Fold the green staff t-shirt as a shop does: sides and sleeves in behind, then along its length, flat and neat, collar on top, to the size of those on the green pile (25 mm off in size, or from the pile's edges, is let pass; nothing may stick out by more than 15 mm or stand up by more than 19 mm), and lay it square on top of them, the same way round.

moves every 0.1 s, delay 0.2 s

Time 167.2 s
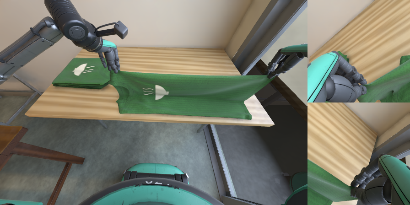C554 R615565332501600500505500600000t515539625i522553626m504553626r487547622l472549609e626551232 L461566341500600498496498400000t515461625i521448626m504451626r488453621l472451609e389546277 E503546

R499486482500500500500 L500485482
R499486483 L500486482
R500487484 L499486483
R499488484 L499486484
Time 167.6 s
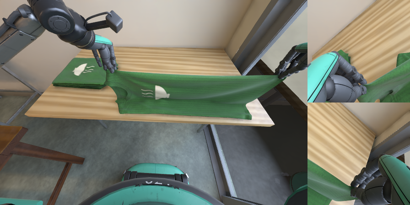C554 R614559325500600501505499600000t515539625i522553626m504553626r487547622l472549609e625555229 L461560333500600498496498400000t515461625i521448626m504451626r488453621l472451609e388543275 E503546

R499488485 L499487485
R499488486 L499488486
R499489486 L500489486499501500500
R499491487 L500490487
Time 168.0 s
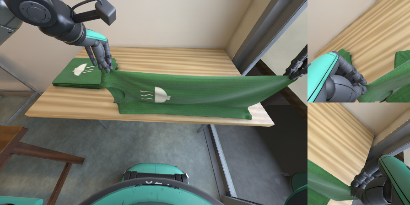C554 R614554319500600500505500600000t515539625i522553626m504553626r487547622l472549609e624557228 L460555327500600498496498400000t515461625i521448626m504451626r488453621l472451609e386541274 E503546

R500492488 L499491488499500500500
R500492490 L499492489
R500493491 L499493491499500500500
R500495494 L500495494
